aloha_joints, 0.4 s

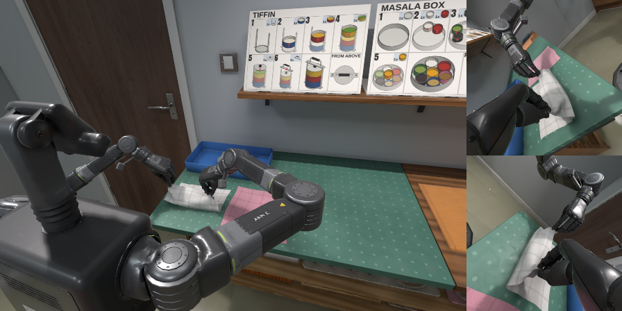R joints 92 40 -92 95 112 -48 -51, 499 -53 856, 13 11 -99, -6 99 10, 0, tips 14 41 125, 21 53 126, 4 51 126, -13 47 122, -27 49 110. L joints 58 43 -43 101 90 -76 -46, 492 138 864, 13 -10 -99, -6 99 -10, 0, tips 14 -49 124, 22 -56 127, 4 -53 124, -13 -47 122, -28 -49 109. Torso joints 216. Base. Camera -145 -432 1509, 77 32 -55, 34 -94 -7
[1.010, 0.745, -0.744, 1.757, 1.566, -1.321, -0.800, 0.00, 0.014, -0.049, 0.124, 0.022, -0.056, 0.127, 0.004, -0.053, 0.124, -0.013, -0.047, 0.122, -0.028, -0.049, 0.109, 1.599, 0.692, -1.603, 1.665, 1.947, -0.843, -0.883, 0.00, 0.014, 0.041, 0.125, 0.021, 0.053, 0.126, 0.004, 0.051, 0.126, -0.013, 0.047, 0.122, -0.027, 0.049, 0.110, 0.216, 0.000, 0.000, 0.000]

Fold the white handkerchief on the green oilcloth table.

[1.064, 0.624, -0.779, 1.457, 1.593, -1.374, -0.946, 0.01, 0.018, -0.072, 0.114, 0.020, -0.038, 0.120, 0.004, -0.049, 0.122, -0.012, -0.047, 0.122, -0.028, -0.049, 0.109, 1.532, 0.567, -1.561, 1.389, 2.044, -0.965, -1.028, 0.00, 0.017, 0.066, 0.114, 0.020, 0.037, 0.119, 0.004, 0.044, 0.122, -0.013, 0.048, 0.122, -0.027, 0.049, 0.110, 0.216, 0.000, 0.000, 0.000]
